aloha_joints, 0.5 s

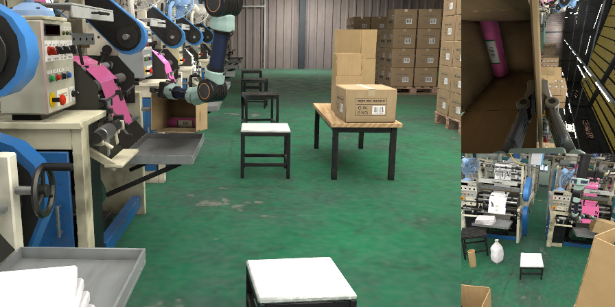R joints -31 5 88 -79 -53 -9, 536 115 756, 93 -35 -11, 11 -4 99, 4. Torso joints 111. Base. Camera -2221 516 1017, 95 -23 -20, -24 -97 0
[-0.547, 0.095, 1.529, -1.386, -0.918, -0.155, 0.04, 0.111, 0.000, 0.000, 0.000]

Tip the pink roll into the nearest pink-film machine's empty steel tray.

[-0.652, 0.203, 1.025, -1.918, -1.074, 0.462, 0.00, 0.111, 0.000, 0.000, 0.000]
